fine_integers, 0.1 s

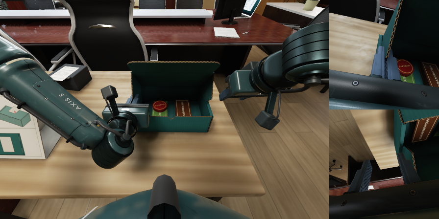R 423 -193 146, 59 4 -81, -6 100 0, 48. L 462 93 107, 98 -3 -20, -3 -100 -1, 2. Base. Head 0 44. Camera 111 -1 395, 72 0 -69, 0 -100 0
42336,-19262,14557,-763,25138,313,4828,46175,9313,10738,24281,-409,19745,213,0,0,0,-16,7673

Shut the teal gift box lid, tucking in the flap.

42897,-20871,17958,-3870,26836,679,5120,46203,9391,10575,24393,-416,19625,39,-3,15,0,3,7675
